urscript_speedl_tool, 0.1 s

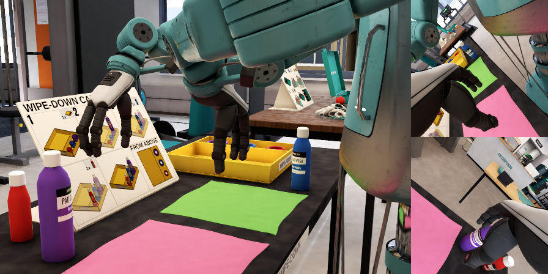R -176 180 814, -1 100 -1, -49 -2 -87, 68, tips 15 6 125, 21 88 126, 4 89 125. L 41 181 719, 1 100 2, -44 2 -90, 68, tips 15 -5 125, 21 -88 126, 4 -88 125. Base. Camera 384, 0 20 98, 100 0 0

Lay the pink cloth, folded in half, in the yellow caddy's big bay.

speedl(in_tool([0.000, -0.001, 0.020, 0.00, 0.00, 0.00]), a=5) # right
rq_move(75) # right
set_thumb([0.000, 0.000, 0.000]) # right
set_index([0.000, 0.000, 0.000]) # right
set_middle([0.000, 0.000, 0.000]) # right
speedl(in_tool([0.000, -0.001, 0.020, 0.00, 0.00, 0.00]), a=5) # left
rq_move(74) # left
set_thumb([0.000, 0.000, 0.000]) # left
set_index([0.000, 0.000, 0.000]) # left
set_middle([0.000, 0.000, 0.000]) # left
set_base([0.000, 0.000, 0.00])
